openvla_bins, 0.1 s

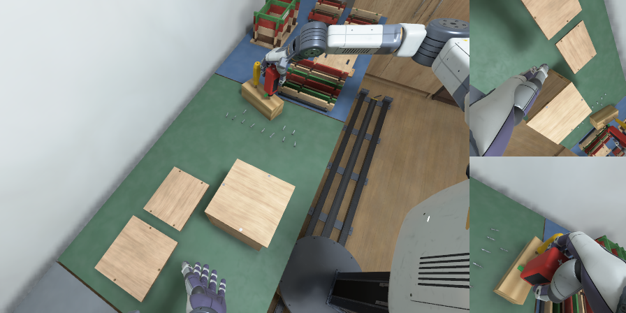R 141 -292 820, 4 45 89, -70 -63 34, 58, tips 15 11 124, 21 83 125, 4 85 125, -13 85 122, -28 86 110. L -36 196 469, 34 -68 65, 35 -54 -76, 31, tips 56 -103 74, 27 -145 95, 4 -154 102, -18 -145 97, -40 -123 85. Base. Camera 773, -3 -47 -88

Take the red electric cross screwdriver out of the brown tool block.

128 130 131 128 128 128 137 128 129 128 128 128 128 128 127 128 128 127 128 128 128 128 128 128 128 128 128 128 82 128 128 128 128 128 128 128 128 128 128 128 128 128 128 128 128 128 128
